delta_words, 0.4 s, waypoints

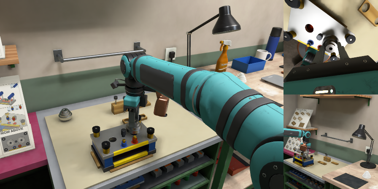R -12 462 681, 0 100 0, 26 0 97, 40. Camera 601, 2 45 89, 100 -4 0

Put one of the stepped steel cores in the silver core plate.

R down 9 tipaway 0 close 10
